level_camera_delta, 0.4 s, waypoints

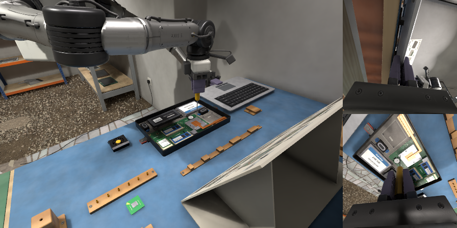R 74 266 574, 1 100 0, 12 0 -99, 16. L 219 394 877, 55 0 -83, 0 -100 0, 5. Base. Camera 406, -4 54 84, 100 7 0

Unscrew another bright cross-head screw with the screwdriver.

R499500497501613500484 L500500500500500500496 B500500500
